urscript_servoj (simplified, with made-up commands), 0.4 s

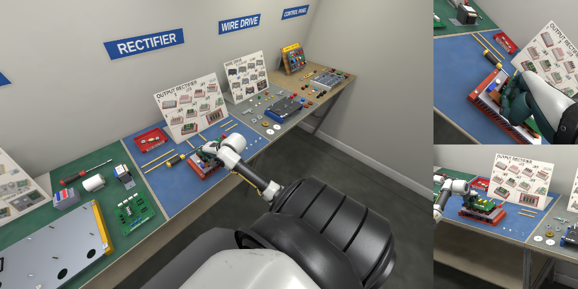R joints -8 31 118 29 -64 4, 423 -318 79, 8 2 -100, 98 19 8, 0, tips 17 35 106, 18 57 108, 6 43 69, -10 41 62, -21 39 56. Torso joints 447. Base. Head -40 48. Camera 51 -56 699, 51 -43 -74, -64 -77 0
servoj([-0.1376, 0.5401, 2.0591, 0.5128, -1.1253, 0.0665])
rq_move(255)
set_thumb([0.017, 0.035, 0.106])
set_index([0.018, 0.057, 0.108])
set_middle([0.006, 0.043, 0.069])
set_ring([-0.010, 0.041, 0.062])
set_little([-0.021, 0.039, 0.056])
set_torso([0.447])
set_base([0.000, 0.000, 0.0000])
set_head([-0.6964, 0.8345])

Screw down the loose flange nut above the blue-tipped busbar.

servoj([-0.0470, 0.1107, 1.9971, -0.2873, -1.3345, 0.5722])
set_thumb([0.017, 0.038, 0.105])
set_index([0.020, 0.052, 0.105])
